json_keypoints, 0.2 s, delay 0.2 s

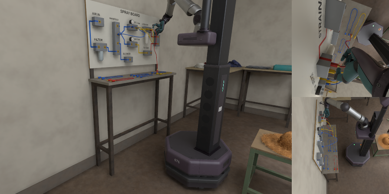R 616 -57 1197, 23 95 -21, -15 -18 -97, 16, tips 19 25 107, 17 67 108, 7 44 74, -10 40 64, -22 40 58. Base. Camera -670 1207 996, 71 -66 -25, -67 -74 2
{"arm": {"points": [587.6, -170.6, 1223.1, 618.4, -53.6, 1214.7, 613.0, -60.0, 1180.2], "thumb": [18.5, 25.0, 106.6], "index": [17.1, 67.3, 108.0], "middle": [6.5, 43.8, 74.0], "ring": [-9.8, 40.4, 63.9], "little": [-21.7, 40.0, 58.3]}, "base": [0.0, 0.0, 0.000]}

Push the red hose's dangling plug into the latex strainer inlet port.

{"arm": {"points": [557.8, -193.9, 1216.5, 598.8, -80.0, 1211.9, 591.6, -83.5, 1179.8], "thumb": [17.6, 27.5, 106.5], "index": [17.0, 67.2, 108.1], "middle": [6.5, 43.9, 74.7], "ring": [-9.8, 40.4, 65.9], "little": [-21.7, 39.0, 59.3]}, "base": [-0.4, 0.0, 0.000]}
